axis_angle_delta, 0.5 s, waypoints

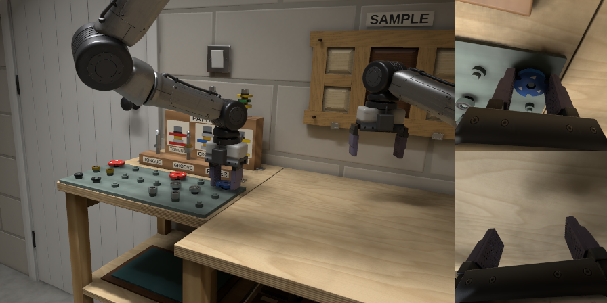R 250 -99 129, 0 0 -100, 0 -100 0, 94. L 262 258 28, 0 0 -100, -40 -92 0, 47. Base. Camera -631 189 325, 97 7 -24, 8 -100 3

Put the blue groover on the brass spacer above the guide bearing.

right position: 0.0 0.0 0.0
left position: 3.5 2.6 10.0; rotation: 0.24 -0.96 0.14 0.1; gripper: 3.7
base: 0.0 0.0 0.0
